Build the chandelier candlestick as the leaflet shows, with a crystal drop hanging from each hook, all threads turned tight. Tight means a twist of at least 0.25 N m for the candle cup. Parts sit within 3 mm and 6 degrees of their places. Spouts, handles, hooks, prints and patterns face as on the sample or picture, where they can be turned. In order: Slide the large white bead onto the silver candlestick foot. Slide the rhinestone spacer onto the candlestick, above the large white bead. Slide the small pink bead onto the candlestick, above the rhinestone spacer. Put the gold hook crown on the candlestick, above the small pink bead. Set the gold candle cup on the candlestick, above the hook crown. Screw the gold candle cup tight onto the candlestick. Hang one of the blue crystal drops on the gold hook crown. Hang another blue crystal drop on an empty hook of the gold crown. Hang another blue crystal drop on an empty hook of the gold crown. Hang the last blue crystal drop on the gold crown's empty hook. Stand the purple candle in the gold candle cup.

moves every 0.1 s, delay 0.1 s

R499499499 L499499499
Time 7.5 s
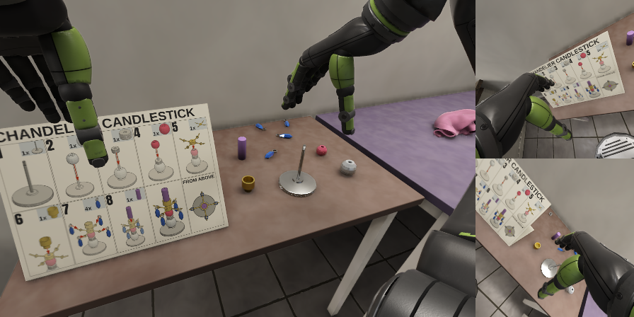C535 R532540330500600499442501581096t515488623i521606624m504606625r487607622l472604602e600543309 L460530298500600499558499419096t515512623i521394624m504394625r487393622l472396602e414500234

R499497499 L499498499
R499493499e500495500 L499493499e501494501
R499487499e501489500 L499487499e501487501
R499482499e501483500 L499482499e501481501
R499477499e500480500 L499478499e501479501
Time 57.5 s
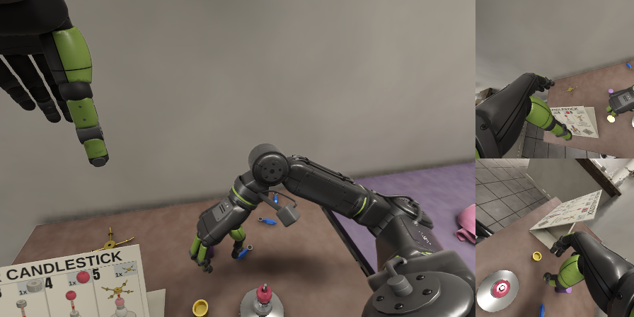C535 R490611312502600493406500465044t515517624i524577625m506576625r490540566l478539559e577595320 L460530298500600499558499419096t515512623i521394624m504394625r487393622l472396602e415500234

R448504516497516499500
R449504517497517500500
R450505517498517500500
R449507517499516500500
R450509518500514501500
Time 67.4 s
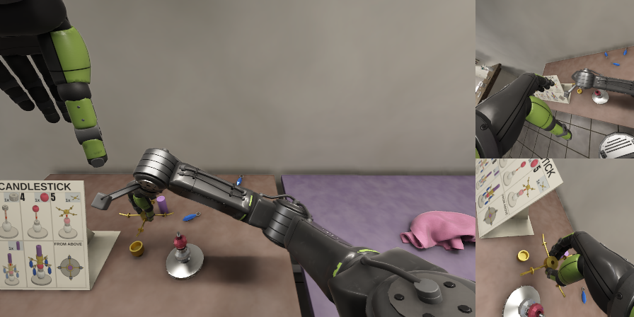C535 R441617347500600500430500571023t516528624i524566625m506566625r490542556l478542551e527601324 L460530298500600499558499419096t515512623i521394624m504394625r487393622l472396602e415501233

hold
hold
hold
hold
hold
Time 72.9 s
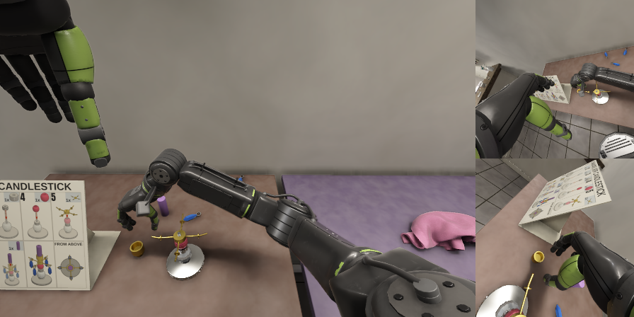C535 R436627344501600500400501510049t515515624i524578625m507579625r490540566l479539559e529601324 L461530298500600499558499419096t515512623i521394624m504394625r487393622l472396602e416500233

R479524494501487501500
R487525495500492501500
R495516497
R499504498501499500500
hold
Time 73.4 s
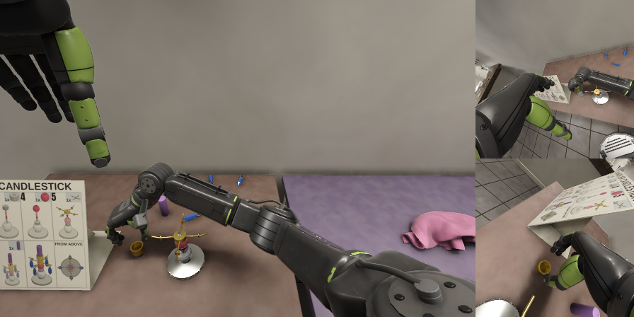C535 R428638342500600500400500493049t515515624i524578625m507579625r490540566l479539559e520602321 L461530298500600499558499419096t515512623i521394624m504394625r487393622l472396602e416500233

hold
R501504500
R502510500
R503514500
R503514500
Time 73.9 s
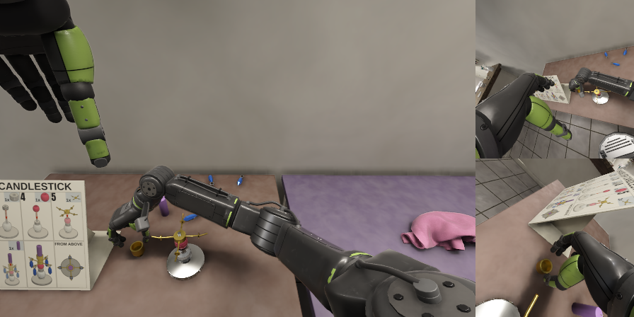C535 R428641342500600500400500492049t515515624i524578625m507579625r490540566l479539559e521603321 L461530298500600499558499419096t515512623i521394624m504394625r487393622l472396602e416500233

R502514499
R501513499
R500510498
R500507499
hold
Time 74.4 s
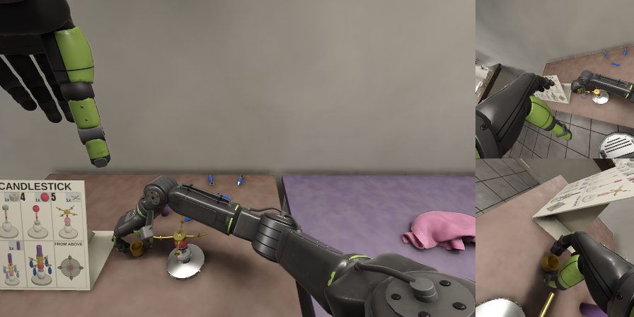C535 R429648343500600500400500492049t515515624i524578625m507579625r490540566l479539559e521605319 L461530298500600499558499419096t515512623i521394624m504394625r487393622l472396602e416500233

hold
R500498498
hold
Rt500505500i500495500m500495500
hold
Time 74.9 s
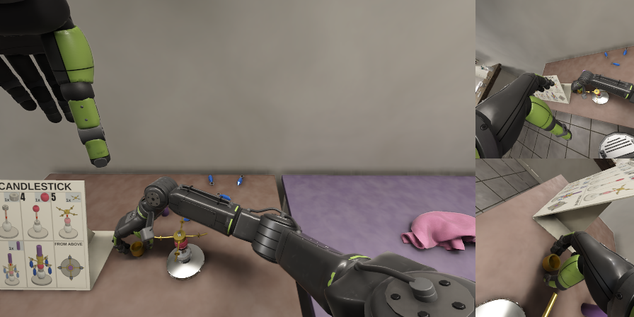C535 R429649342500600500400500492049t515515624i524578625m507579625r490540566l479539559e521606319 L461530298500600499558499419096t515512623i521394624m504394625r487393622l472396602e416500233

Ri500495500m500495500
Rt500504500i500495500m500495500
Rt500504500i500495500m500495500
Rt500504500i500495500m500495500
Rt500504500i500495500m500495500
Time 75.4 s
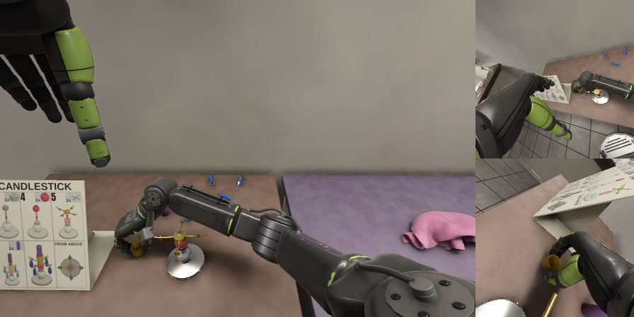C535 R429649343500600500400500492033t515522624i524570625m507570625r490540566l479539559e521606319 L461530298500600499558499419096t515512623i521394624m504394625r487393622l472396602e416500233

Rt500504500i500495500m500495500
Rt500501500i499499500m500499500
Rt501510498i499497499m500496498r500500499l500500499
Rt502518496i499494498m499493497r500500497l501500497
Rt502523494i499490497m499490496
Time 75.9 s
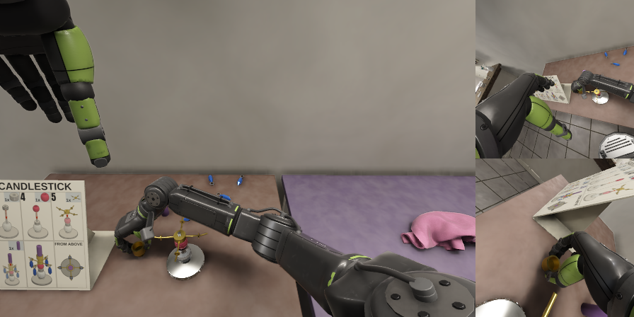C535 R429649343500600500400500492029t515523625i524568625m507568625r490540565l478539559e521606319 L461530298500600499558499419096t515512623i521394624m504394625r487393622l472396602e416500233

R500498499t502521494r500500497 L500501498
R500490499t502522494i498488497m500488496r500500497l501501498 L501514497500502500500e497499495
R501479499l501501498 L501530497500504501500e492501494
R505468500500498500500t501521494r500500497l500500498 L501542495500506501500e487509500
R511462502500496500500m500489496r500500497l500500498 L501548495500506501500e484515506
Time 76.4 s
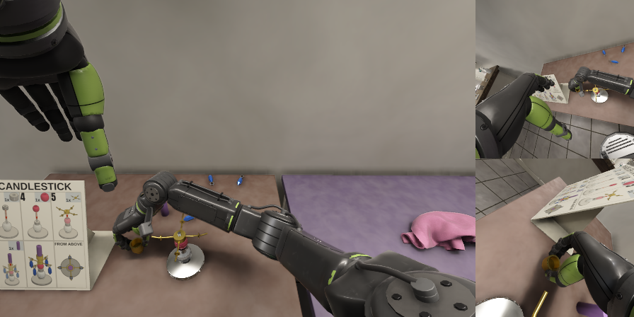C535 R429643343500600500400500492027t515525624i524567625m506567625r490540561l479540555e521605320 L461539298499600499555500417096t515512623i521394624m504394625r487393622l472396602e414500232

R520460507500492500500 L501551496499506501500e486517509
R529463509499489500500r500501498l500501498 L502550496499506501500
R536466507499486500500 L503551496500507501500e486524514
R538469503500485500500 L503550495500507500500e487526516
R538469499500485499500r499501499l500501499 L502551495500507500500
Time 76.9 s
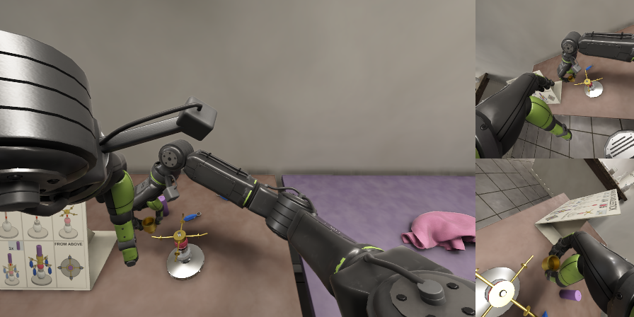C535 R443624346500600500404500473027t515525624i524567625m506567625r490541558l479540552e529598326 L462567296497600498544500410096t515512623i521394624m504394625r487393622l472396602e407509237

R536471495500486499500 L501551495500506501500
R531475492499487500500 L501552495500506501500
R524481493499490500500r500501499l500501499 L501550495500507501500
R514489495 L501551495500507501500
R504496497500498499500 L501551496500506501500
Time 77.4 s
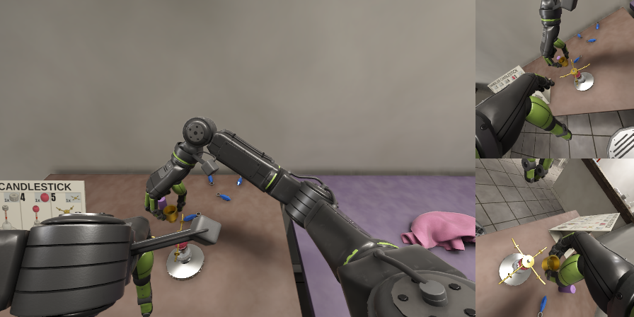C535 R459612344499600500412499453027t515525624i524567625m506567625r490542557l478542551e540593330 L462595294496600498533500406096t515512623i521394624m504394625r487393622l472396602e403523245

L501551496500506501500
R499499499 L501551495500507501500
L501550495500507501500
L501550495500506501500
L501550495500506501500
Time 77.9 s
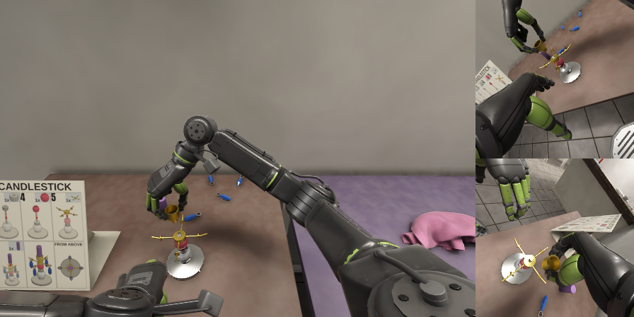C535 R459612344500600500412500452027t515525624i524567625m506567625r490542556l478542551e540593330 L463623292493600498521499402096t515512623i521394624m504394625r487393622l472396602e403540253

L501548496501506501500e498547505
Re500500500 L501542496501505501500e493550499
L500533496500504501500e494544495
L499518497e495525495
Le497509497
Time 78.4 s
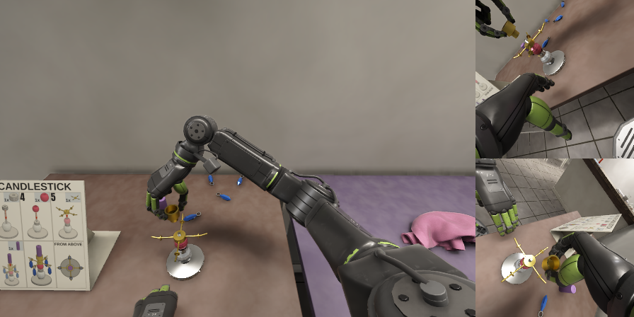C535 R459611344500600500412500452027t515525624i524567625m506567625r490542556l478542551e540592330 L464645290492600498512499401096t515512623i521394624m504394625r487393622l472396602e402562255

hold
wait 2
L500499499
hold
L500498498
hold
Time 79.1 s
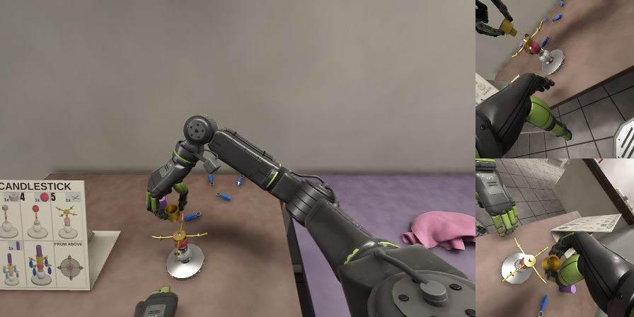C535 R459611344500600500412500452027t515525624i524567625m506567625r490542556l478542551e540592330 L464645290492600499512500401096t515512623i521394624m504394625r487393622l472396602e402565255

hold
hold
R503499492
R507500485
R509501482
R509502483
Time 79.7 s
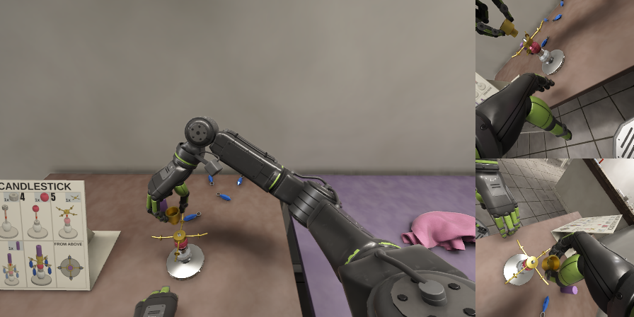C535 R461612341500600500412500452027t515525624i524567625m506567625r490542556l478542551e542593330 L464645290492600499512500401096t515512623i521394624m504394625r487393622l472396602e402565255

R507502487
R504503491
R501503495
R500504498
R500506499
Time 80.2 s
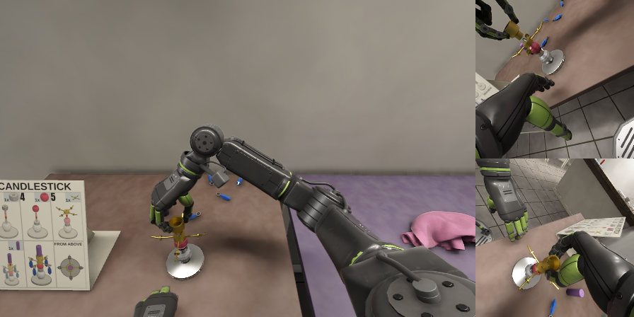C535 R464613336500600500412500452027t515525624i524567625m506567625r490542556l478542551e546596328 L464645290492600499512500401096t515512623i521394624m504394625r487393622l472396602e401565255

R500506499
R500503499t500522494r500501499
hold
hold
hold
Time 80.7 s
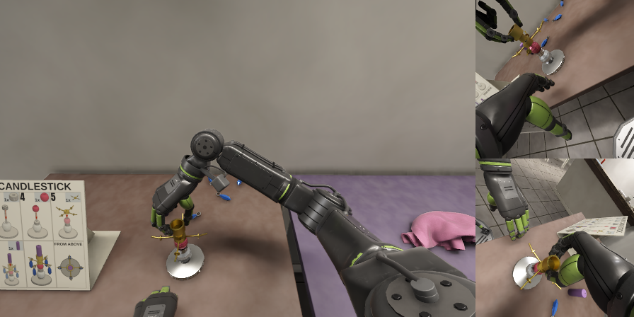C535 R464616336500600500412500452027t514525624i524567625m506567625r490543556l478542551e547597328 L464645290492600499512500401096t515512623i521394624m504394625r487393622l472396602e402565255

Lt504498501i501497499m500499500
Lt525483503i503487494m500491499r499497499
Lt551449493i508472483m501473492r497485494l496496497
Lt553419473i511467475m501461483r494472486l489489491
Lt531420463i510471474m502466481r492470481l486483484
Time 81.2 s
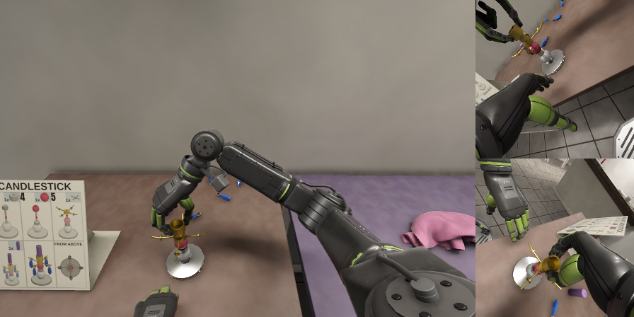C535 R464616336500600500412500452027t513525624i524566625m506567625r490543556l478542551e547597328 L464645290492600499512500401096t540496626i524383619m504383624r486389620l471395602e402565255

Rt503522493i499490497 Lt504445469m501478482r493479483l485484483
Lm501488488r495485484l488490487
Lt494490495m500493492
Lt498496498l496497495
L499502502t499498499l498497495
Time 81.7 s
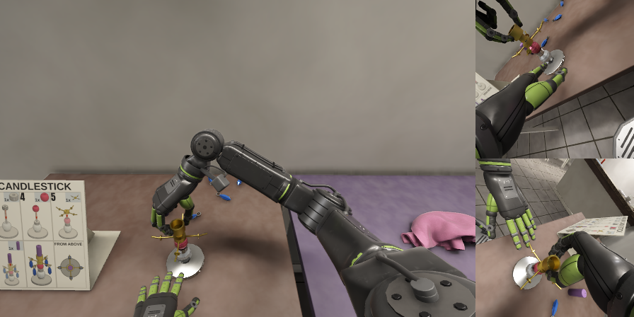C535 R464616336500600500412500452027t514525624i525566625m506567625r490543556l478542551e547597328 L464645290492600499512500401050t570414588i534354593m506344599r477354595l453380588e402565255

L498511513
L497520523l499497495
L496528527e503527498
R500499499500506500500 L496531523m500497496e503532496
R500500498500522500500 L497528511
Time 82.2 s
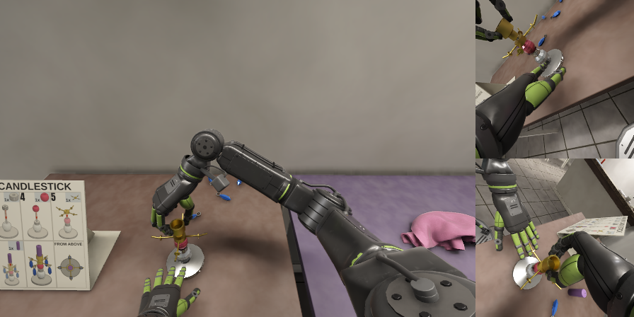C535 R464616336500600500412500452027t514525624i525567625m506567625r490543556l478542551e547597328 L463653299491600498511499401047t569412587i534354593m506346601r477352593l451379585e403571255

R501499498500537500500 L499520502
R501498498500544500500 L500512498m501499499
R500499498499545501500t505522494 L499508498
R499499498500545501500 Li501502503m502503504
R499499498500545500500 Li501503504m502505506
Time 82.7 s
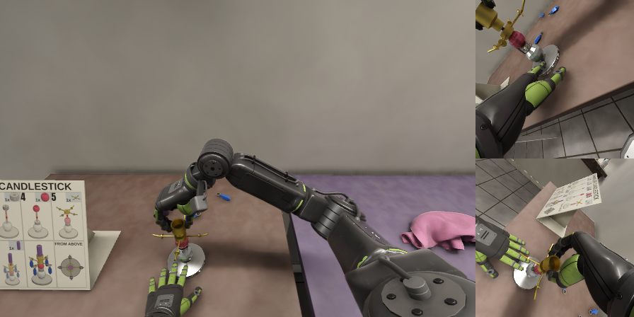C535 R464617337500600500401500514027t512525624i525566625m506568626r490543556l478542551e554600325 L462662303491600503511504401052t569412587i534351590m505339592r477352593l451379585e404578255

R499499498500545500500t507521494i498489497 Lm502506508
R499499497500545500500 Li501504505m502506508
R499499497500546500500 Li501505506m502507509
R499499497500540500500 Li501505507m502507510
R499499497500523499500 Li501505507m502508511
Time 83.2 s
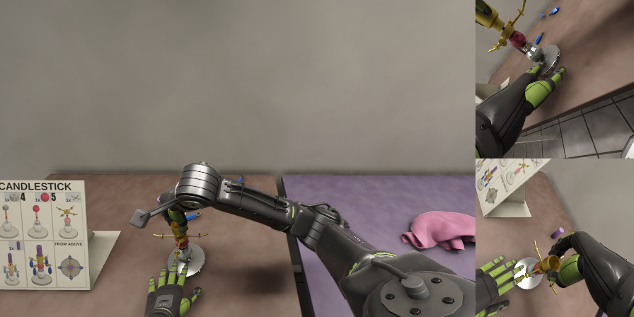C535 R464617337499600500444499583027t514525624i525567625m506568626r490543556l478542551e544605323 L462662303492600503512504401051t569412587i534352590m505340593r477352593l451379585e404579254

R499499497500508499500 Li500506507
R499499497 Li500506507m502509511
hold
Rt503514497i498492498m500492497 Lm502509511
R499499497499496499500t500503500i500498500m500498500 Li500505506
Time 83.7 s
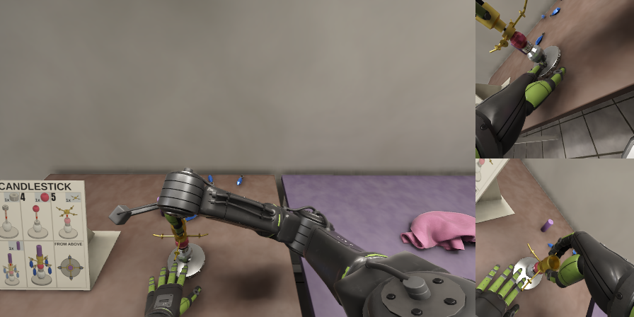C535 R464617337500600501463499593027t515525624i525567625m506568626r490543556l478542551e538606322 L462661303492600504512505401050t569412587i535354592m506342596r477352593l451378585e404579254

R499499497499491499500t500498500i500501500m500502500 Li500505507m501509511
R499499497500486500500t500496500i500503500m500503500
R500499497500479500500t500494499i500507499m500507499r500500501l500500501 Lm501509512
R500499498500466499500t500493500i499510499m500508499r500498504l500498504
R500499500500456499500t500495500i499507500m500507499r500497505l501497504 Li500505506m502510512
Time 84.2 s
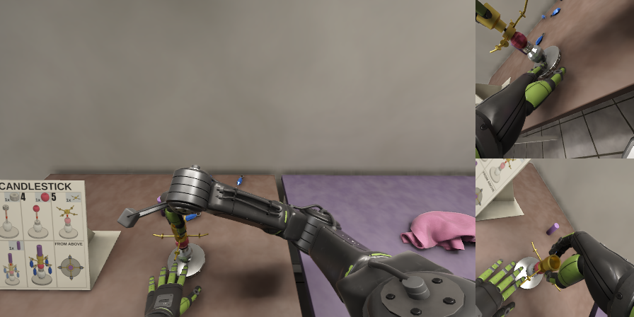C535 R464617336500600500445500583035t515521624i525571626m506572626r490543556l478542551e543605323 L462661303492600504512505401049t569412587i535354593m506342596r477352593l451378585e404579255

R500499501500451500500i499503500m500502500r500498506l500499503 Li500504505
R500499500499451501500l501498503 Li499505505
R500499501499451501500i500499500l501498503
R500499501500451500500r500500502 Lm502510512
R499499500500451500500t500501500r500500502l500500502 Li499505506
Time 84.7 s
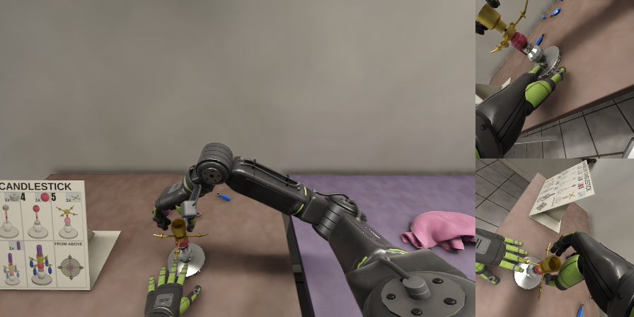C535 R464617337501600500401501512046t515516624i524577625m506577625r490540563l479539556e554599326 L462661304491600505512506401049t569412587i534354593m506342597r477352593l451378585e404578255

R499499499500451500500r500500502
R499499500500451500500r500500502
R499499499500451500500l500501501
R499499499500450500500
R500499499501454500500t500508500i500492500m500492500e466478508 Li499505507m502510511
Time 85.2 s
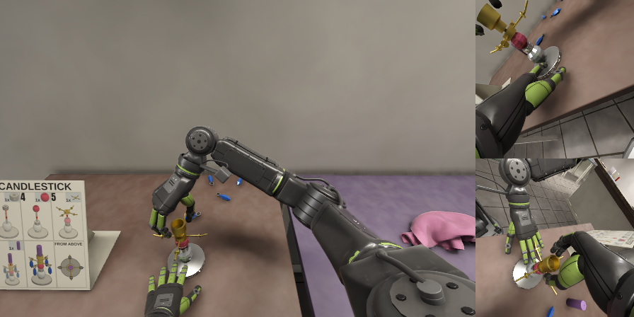C535 R464617337501600500429500430045t515517624i524577625m506577625r490540565l478539559e542593330 L462661304491600505512506401049t569412587i534354593m506343597r477352593l451378585e404578255

R500498498501465500500t500503500i500499500m500499500e478475508
R500498498500479500500t500501500i500499500m500499500 Li499505506m502511511
R500499499500490500500t500499500i500495500m500495500
R500500499t500499500i500495500m500495500e498496501
Ri500495500m500495500 Li499504506m502511512
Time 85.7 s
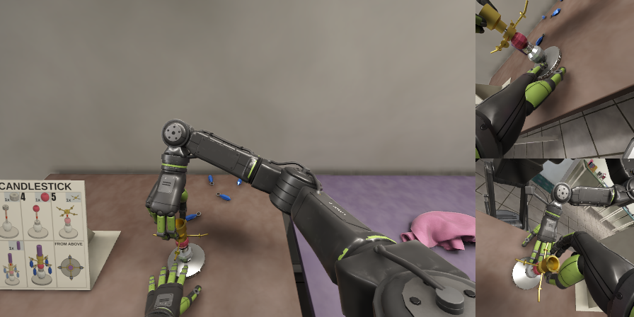C535 R464616336500600499476500403040t515520624i524574625m506575625r490540566l478539559e531585333 L462661304491600505511506401048t569412587i534354594m506343597r477352593l451378585e404578255

Rt500501500i500498500m500498500
Rt501509499i500496499m500496499r500500499
R500499499500506500500t500501500i500499500m500499500
R500500499500524500500t500501500r500500501 Li500504505m502511513
R500500499500541500500t501509498i499496499m500496499r500500499l501500499
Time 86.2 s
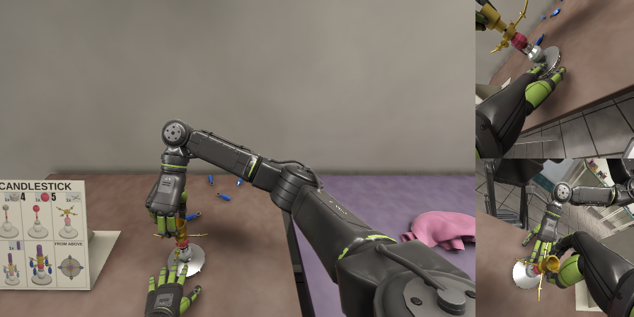C535 R464616336500600500474500404031t515521624i524567625m506567625r490540565l478539559e532584333 L462661303492600504511505401049t569412587i534354593m506343597r477352593l451378585e404578255

R501499500500548501500t502518496i499492498m500492497r500500497l501500497 L500507495494500500500m501512514
R501499500500548501500t502521495i499490498m499491497r500500497 Li499504505
R500499499500548501500t503518496r500500497
R500499499500549501500t503519495i498490497m499491496r500500497l500500498 Lm502511513
R500499499500549501500l500500498
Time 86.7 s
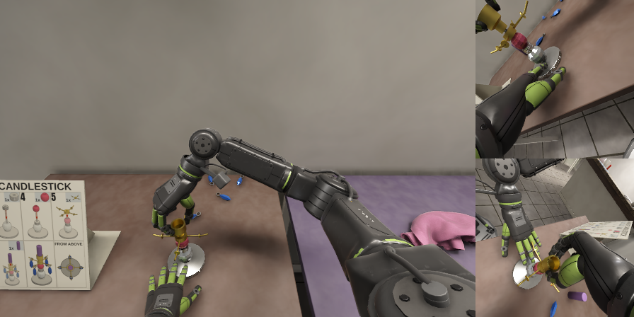C535 R464617337501600500411501454028t514524624i524566625m506566625r490540563l479539556e551589331 L462661304491599505511506401048t569412587i534354594m505343598r477352593l451378584e404579254

R500499499500548500500r500500497l501501498
R500499499500548500500r500500497l501501498 Li500503504
R499499498500549500500 Lm503511512
R499499498500548500500r500501498l500500498
R499499498500548500500 Li500503503
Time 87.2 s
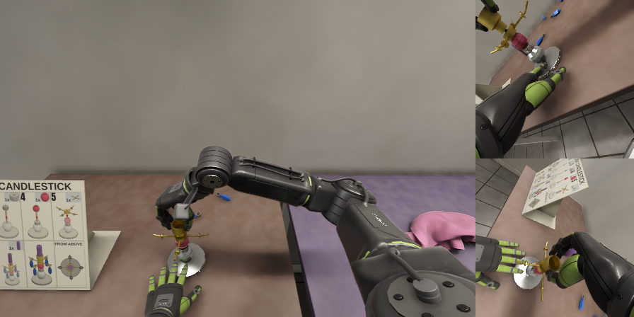C535 R464617337500600500405500532027t513524624i523567625m505567625r491540559l479540553e558592329 L462661304491599505511506401049t569412587i534354594m505343598r477352593l451378584e404579255

R499499498500549500500
R499499498501543500500t503512498i499493498m500493498l500501499
R500498498t501503500i500498500m500498500l500500501
R500498497500501499500t500498500i500502500m500501500r500499500l500500501
R500498497500488499500t500496500i500504500m500503500
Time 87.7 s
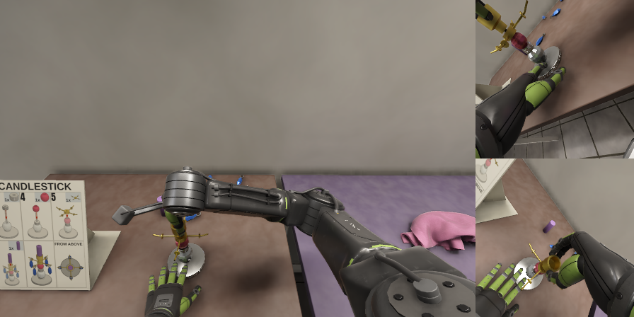C535 R464617337499600500459499591028t513524624i523567625m505567625r491541557l479541552e544597328 L462661304491599505511506401049t569412587i534354593m506343597r477352593l451378584e404579254

R501498498500479499500t501493500i500507500m500507500r500500501
R501499499500466499500i500508500m501508499r500500503l500500502e528488503
R500500500500456499500t502496500i500505500m501507499r500499504
R500499501501452500500m501503500r499501505l500499505
R501499501500451500500r499501504 Lm503512513
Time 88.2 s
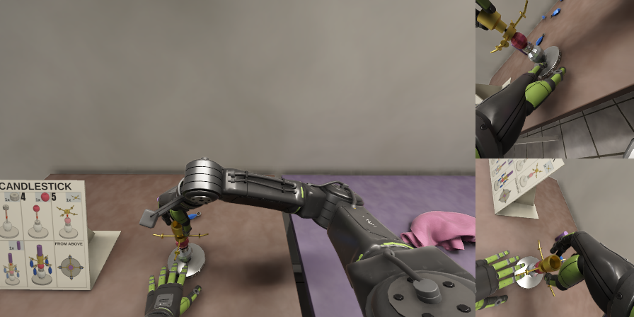C535 R464617336501600500421501562044t514517624i524576625m506577625r491540560l478540554e554593329 L462661304491599505511506401049t569412587i534354593m506343597r477352593l451378584e404579255

R500499501500451500500r500501503l500499504
R499499501500451501500m500499500r500500502
R499499501500452501500r500500502
R500499501500451500500
R500499500500450500500r500500501
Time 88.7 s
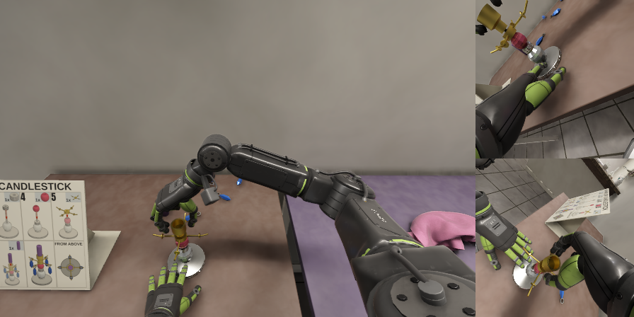C535 R464617337500600500403500476045t515517624i523576625m506577625r490540565l478539559e556588331 L462661304491599505512506401049t569412587i534354593m506343597r477352593l451378584e404579255

R499499499501450500500
R499499499501450500500
R500499499500455500500t500508500i500492500m500492500 Lm503512514
R500498498500466500500t500511500i500489500m500488500
R500498498501478499500t500502500i500498500m500498500e481490501
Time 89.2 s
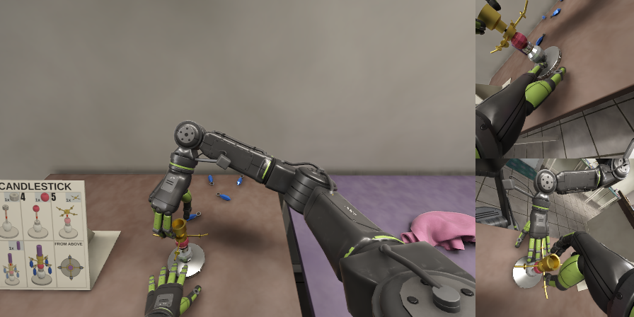C535 R464617337500600499458499409043t515518624i523575625m506575625r490540566l478539559e537585333 L462661304491599505511506401049t569412587i534354593m506343597r477352593l451378584e404579255

R500499499501490499500t501506499i500498499m500498499r500500499
Rt501514497i499495498m500496498r500500497l501501498
R500500499500500500500t502522495i499489498m500490497l501501497 Lm502512513
Rt502519495r500500497 Li499503505
R500499499500506500500t502513497i499493499m500495499r500500497l501500498 Li499504505
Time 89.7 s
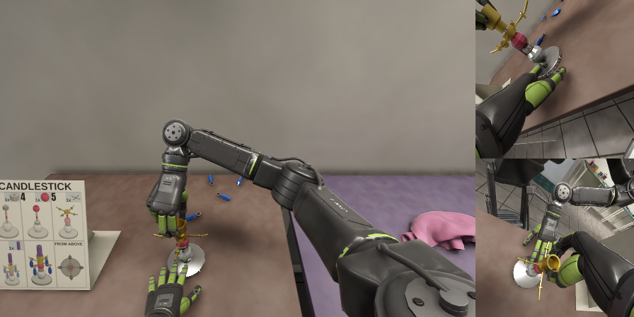C535 R464616337500600500477500403029t515525624i523569625m506569625r490540564l479540557e531583334 L462661303491599505512506401049t569412587i534354593m506343597r477352593l451378584e404579255

R500500499500524500500t502515496i499493498m499494498l500500498
R500500499500541500500t502513497i499494498m499495498r500500497l500500498
R500500499500547501500t501514497l500500498e543507498
R500500499500548501500t502516496i499492498m500494498r500501497l500501498
R500500499500549501500t502517496l500501498 Li500504505m503512513
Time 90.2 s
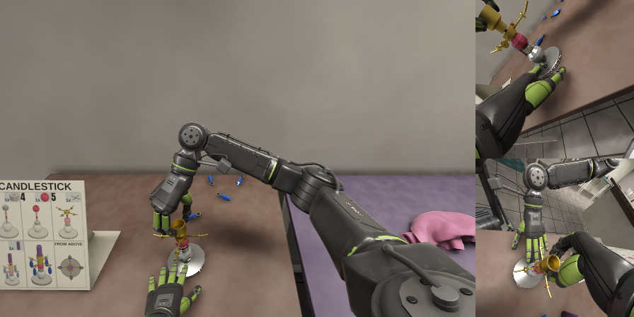C535 R464616337501600500433500426029t515525624i523569625m506568624r490540560l479540554e544586333 L462661304491599505511506401048t569412587i534355594m505343598r477352593l451378584e404579254

R499500499500548501500t502516496r500501498l500501498 Li500504506
R499500499500548500500t502518495i499491498m500493498r500501498l500501498 Li500505506
R499500499499549500500t502519495i499490498m500492498
R499501498499549501500r499501499
R499501498500548501500r499501499
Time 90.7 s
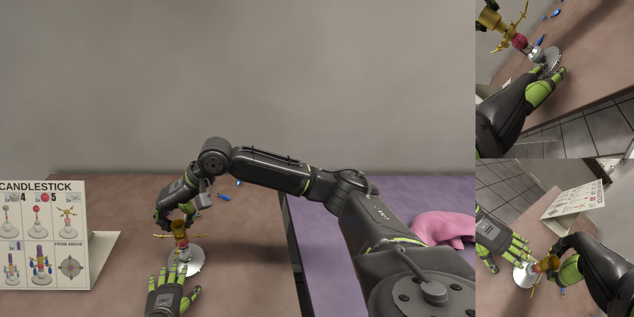C535 R464617337501600500400501506028t514525624i524569625m506568625r490542557l478542551e559586331 L462661304491599505512506401048t569412587i534355594m505343598r477352593l451378584e404579255

R498501498500549500500t503519495
R498501499499549500500 Lm503511512
R498501499499549500500
R499501499500542499500t503513497i499494499m500495498 Li500505506
R499500498t501503500i500499500m500499500
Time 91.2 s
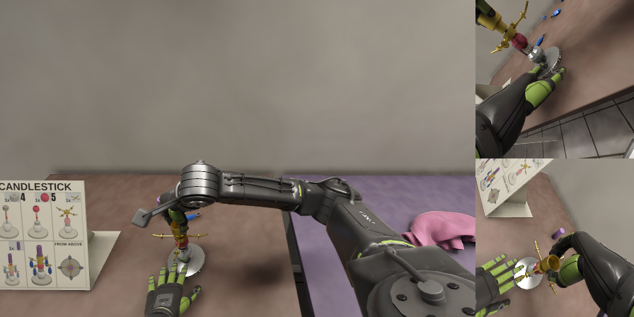C535 R463617337499600500442500582028t513525624i524568625m506568625r490542556l478542551e549592331 L462661304491599505512506401048t569412587i534355594m505343598r477352593l451378584e404579255

R499500498500502499500t500498500i500502500m500502500
R500500498500489499500t500496500i500504500m500503500 Lm503511512
R501500498500479499500t501494500i500507500m500507500r500500501l500500501
R501499499500466499500t502493500i500507500m500507500r500500503l500498504
R501499500500456499500t502496500i500504500r500499504l500499503
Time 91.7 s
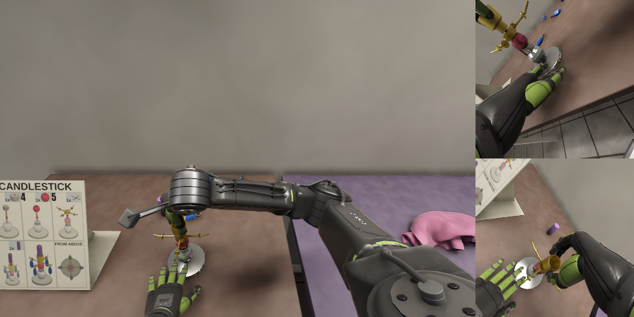C535 R464617336500600500445500583036t513521624i524572625m506573625r490542556l478542551e549593330 L462661304491599505511506401048t569412587i534355594m506343598r477352593l451377584e404579255

R501499501500452500500m500502500r500498507l501498505 Li499505507
R501499501499451500500r500500504l501500503
R500499501500452500500m500499500r500501504l500500503
R499499502500452500500r500500502l500500502 Lm503510512
R499499501500451500500r500500502 Li499505506
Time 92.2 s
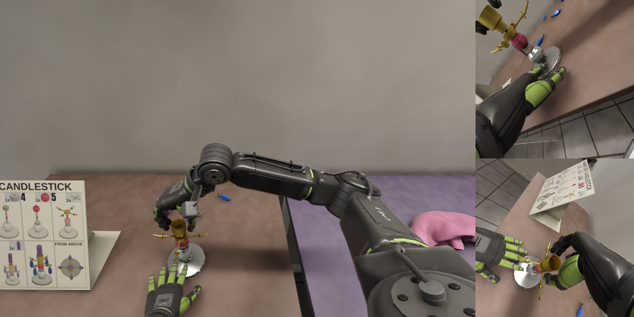C535 R464617337501600500401501512045t515517624i524577625m506577625r490542563l478540557e560587331 L462661304491599505512506401048t569412587i534355594m506343598r477352593l451377584e404579255

R499498500500451500500
R500499500500451500500r500499501l501500501 Li499504505m503509510
R500499500500451500500r500499501
R500499499500451500500 Lm503508508
R500499499500455500500t500508500i500492500m500492500l500499501 Lm503506507
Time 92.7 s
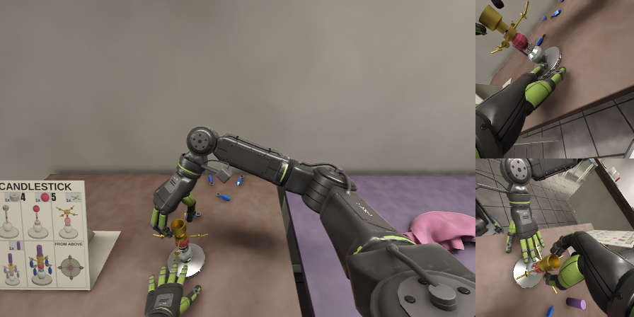C535 R464617337500600500430500429044t515517624i524577625m506577625r490541565l479540559e546585334 L462661304491599506512507401048t569412587i534355595m506344599r477352593l451377584e404579255

R499499499500465500500t500503500i500498500m500499500 Li500503504
R499499498501478500500t500500501i500499500m500499500 Lm503506506
R500499498501490500500t500503500i500495500m500495500 Li500503503m503505505
Ri500495500m500495500 Li499502502m503504504
Rt500505500i500495500m500495500 Lm503503503
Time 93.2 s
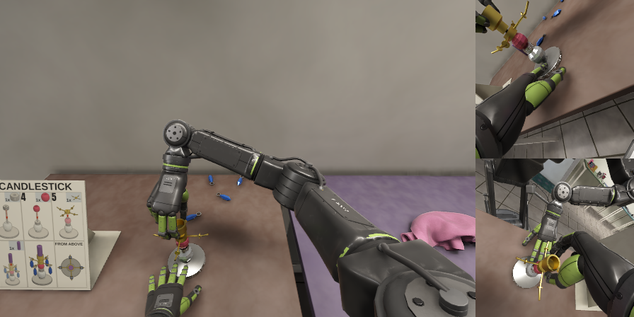C535 R464617337500600500476500403038t515520625i524573625m506573625r490540566l478539560e532582334 L462661304491599506511507401048t569412587i534355595m506344599r477352593l451377583e404579255

Rt500504500i500496500m500500499 Lm503502502
Rt501505499i499496499m500496499l501500499 Li500501501m503501501
Rt501513497i499493498m500492498r500500497l501501498 Li500500501m503501500
R500501500t502519495i498490497m499489497l501501497 Lm503500499
Rt501514497i499493498m499493498r500500497 Li500501501m503500498
Ri499493498r500500497l501500498 Li500502502m502500499
